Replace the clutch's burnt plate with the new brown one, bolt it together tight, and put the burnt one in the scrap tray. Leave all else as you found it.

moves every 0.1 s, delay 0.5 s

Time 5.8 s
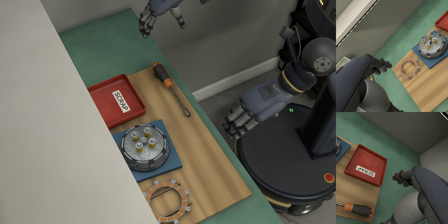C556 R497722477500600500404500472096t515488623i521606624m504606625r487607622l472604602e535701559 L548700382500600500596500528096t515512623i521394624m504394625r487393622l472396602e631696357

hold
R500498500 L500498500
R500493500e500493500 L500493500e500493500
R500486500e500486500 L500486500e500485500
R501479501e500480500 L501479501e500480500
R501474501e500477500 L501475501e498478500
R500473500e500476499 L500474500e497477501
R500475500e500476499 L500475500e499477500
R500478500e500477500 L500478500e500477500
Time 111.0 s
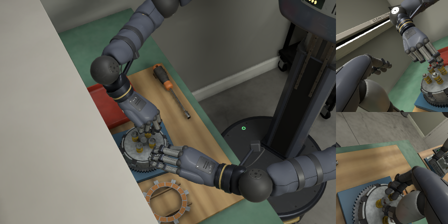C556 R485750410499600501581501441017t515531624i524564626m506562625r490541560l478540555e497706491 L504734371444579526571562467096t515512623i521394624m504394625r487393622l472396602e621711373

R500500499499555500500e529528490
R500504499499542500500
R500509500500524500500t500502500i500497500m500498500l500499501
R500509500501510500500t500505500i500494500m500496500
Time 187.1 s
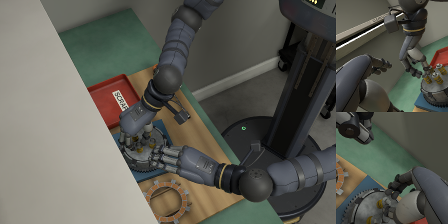C556 R479752397500600498408500462017t515531624i524563625m506563625r490540565l478540558e514722487 L504734371444579526571562467096t515512623i521394624m504394625r487393622l472396602e621711373

R500502501501459500500t501510496i499496498m499495497r500500497l500500497e480502539
R500502500501445500500t501513495i499495498m499494497l501500497
R500502500501439499500r500500497l501501497
R500502500500438499500m500493497r500500497l501501498
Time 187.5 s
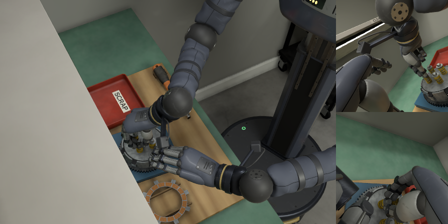C556 R480752397500600499402500518008t514535625i524558625m507559626r490540566l479539559e524723469 L504734371444578526571562467096t515512623i521394624m504394625r487393622l472396602e621711373

R500501500500440500500l501501498
R500501500500443500500r500500497l500500498
R500502500500445500500
R500502500500447499500r500501497l500500498
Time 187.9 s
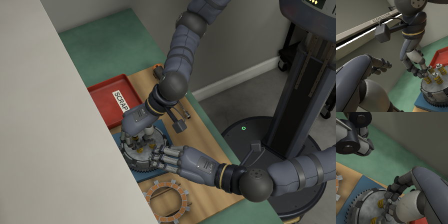C556 R480752397500600500410500457005t516537623i523555624m506559625r490540563l479539557e517724483 L504734371444578526571562467096t515512623i521394624m504394625r487393622l472396602e621712373

R500502500500448499500
R499502500500449499500
R500502500499448500500t499511496i499496498r500501498l500501499
R500502500499444500500
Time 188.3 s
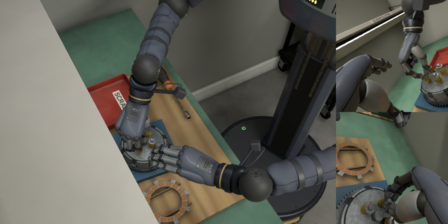C556 R480752397500600501472501404005t517537623i523556624m506559625r490540560l479540554e505715497 L504734371444579526571562467096t515512623i521394624m504394625r487393622l472396602e621711373

R500502499500442499500t499508498i499497499m500495498
R500501499500452499500t500502500i500499500m500499500r500500501l500499500
R500501500500469500500t500499500i500501500m500501500r500499501l500499501
R501500500500495500500t500497500i500502500m500503500
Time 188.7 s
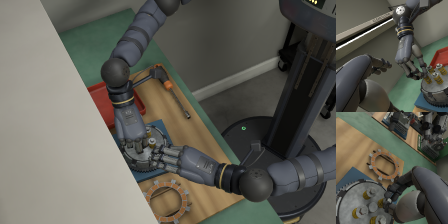C556 R480752397500600501544501410005t517537623i523556624m506559625r490541558l479540552e497706491 L504734371444579526571562467096t515512623i521394624m504394625r487393622l472396602e621711373

R501499500500519500500i500503500
R500499501500541500500e495518547
R499499501500554500500t499499500m500501500
R501499501499558500500e505523555
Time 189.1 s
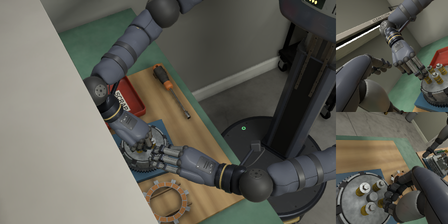C556 R480752397500600500592500462006t518537624i523556624m506559625r490541557l478540552e496697470 L504734371444579526571562467096t515512623i521394624m504394625r487393622l472396602e621711373

R503499499499558500500t499500500e522535539
R502499499499557500500t499499500i500501500m500501500r500500502l501500502e533541523
R500500499499556500500t499498501i500502501r500500504l501498503
R499500500500557500500t499498501i500503501r500499504l501499505e530528501
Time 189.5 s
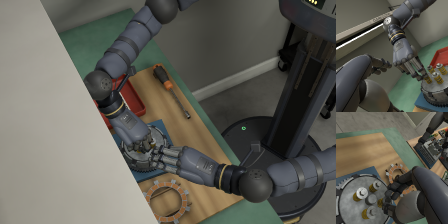C556 R479752397499600501573501431011t518534624i523559624m506561625r490541558l478540552e496700477 L504734371444579526571562467096t515512623i521394624m504394625r487393622l472396602e621711373

R500500500500558500500t499498501r500498503
R500500500500559500500t499499500r500500502l500500503
R500500499501560501500r500500502
R501501499501561500500r500500502l500500502
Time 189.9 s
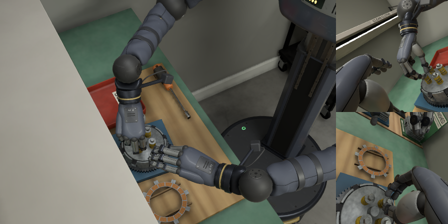C556 R480752397500600500498500400013t517533624i523560624m506562625r490541559l478540553e503713494 L504734371444579526571562467096t515512623i521394624m504394625r487393622l472396602e621711373

R501501498501561500500t499502500i500498500m500498500r500501503e516497452
R501501499502552500500t500505500i500495500m500495500e505489458
R500502500502539501500t500505500
R501503500501515500500t500505500i500495500m500495500
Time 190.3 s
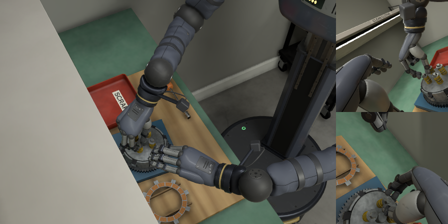C556 R479751397501600499424500435016t516531625i524563625m506563625r490539563l479539558e516724490 L504734371444579526571562467096t515512623i521394624m504394625r487393622l472396602e621711373

R500501500501489500500t500503499i500499499m500499499r500500499
R500502501501466500500t501507498i499498499m500497498r500500497l500501498
R500502501501449500500t501508497l501500497e476501547
R500502500501441500500t501511497i499496499m500494498r500500497l501500497
